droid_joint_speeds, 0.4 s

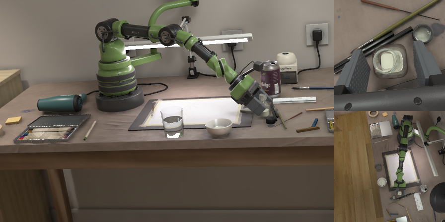R joints -24 87 40 44 11 124, 504 245 38, 60 40 -69, 55 -84 -1, 61. Camera 1765 -856 648, -81 48 -34, 54 83 -12

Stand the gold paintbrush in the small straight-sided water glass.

[0.04, -0.54, 0.76, 1.01, -0.04, -1.16, 0.35]
